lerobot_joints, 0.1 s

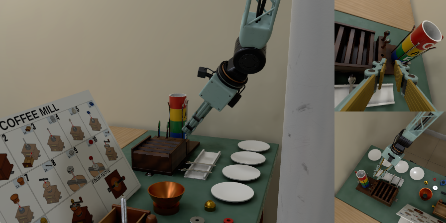R joints -11 47 103 -72 -22 18, 958 310 110, 48 47 -74, 86 -40 31, 23. Torso joints 162. Base. Camera -204 278 454, 96 9 -25, 9 -100 -1
{"j1.pos": -11.2, "j2.pos": 46.7, "j3.pos": 103.0, "j4.pos": -72.3, "j5.pos": -22.4, "j6.pos": 17.9, "grip.pos": 13, "t1.pos": 162.1, "forward.pos": 0.0, "left.pos": 0.0, "turn_left.pos": 0.0}

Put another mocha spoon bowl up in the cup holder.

{"j1.pos": -14.6, "j2.pos": 44.5, "j3.pos": 103.6, "j4.pos": -68.1, "j5.pos": -9.8, "j6.pos": 13.7, "grip.pos": 13, "t1.pos": 162.0, "forward.pos": 0.0, "left.pos": 0.0, "turn_left.pos": 0.0}
